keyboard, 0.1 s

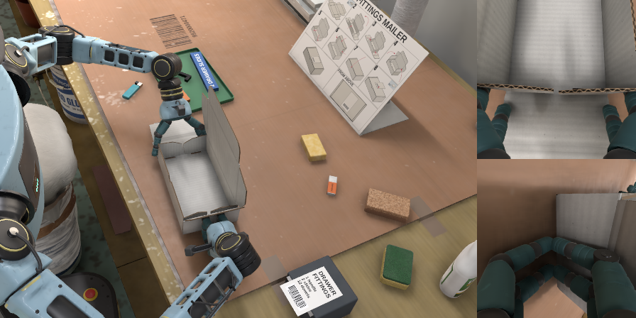R 22 1039 684, -24 67 70, -22 -74 63, 0, tips 18 -10 128, 19 1 126, -19 2 126, -19 -9 128. L -72 1037 951, 21 82 -53, -93 1 -36, 112, tips 18 79 124, 19 -78 124, -19 -65 130, -19 67 130. Base. Camera 1061, 6 75 66, 100 -8 0

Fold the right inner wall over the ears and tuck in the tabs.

R> d5 r5 s16 i3 j1 thumb 0 -12 3 index 0 15 5 middle 0 16 5 ring 0 -15 5
